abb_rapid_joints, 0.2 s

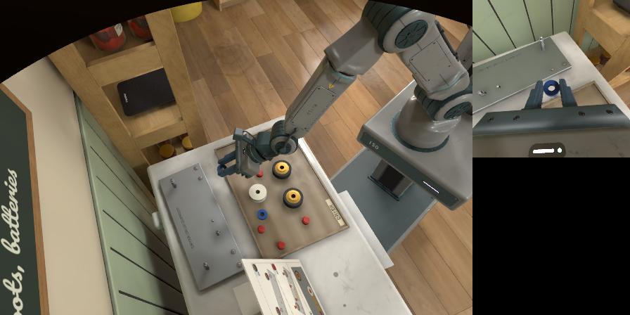R joints 27 34 1 118 -152 24 -18, 588 -303 82, 59 -50 -63, -64 -77 0, 29. Torso joints 520. Base. Camera 808 106 919, -28 -42 -86, -75 66 -8
MoveAbsJ [26.8,33.9,1.1,118.1,-151.5,24.5,-17.8], vmax, fine, tool0;
g_MoveTo 28.6;
Set_torso [520.0];
Set_base [0.0,0.0,0.0];

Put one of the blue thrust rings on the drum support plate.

MoveAbsJ [24.3,36.8,-2.2,108.3,-145.3,17.8,-23.5], vmax, fine, tool0;
g_MoveTo 0.0;
Set_base [-0.1,0.0,0.0];
